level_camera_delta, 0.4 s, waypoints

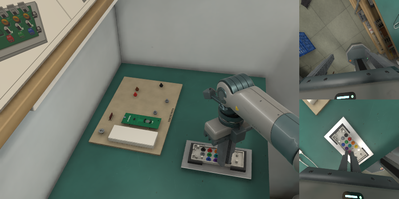R 180 747 588, 0 100 1, 90 -1 44, 10. L 593 461 160, 0 100 0, -76 0 65, 128. Base. Camera 785, -3 65 76, 100 5 0

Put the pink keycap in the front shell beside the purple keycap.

R489480513500497500500 L500500500500500500500
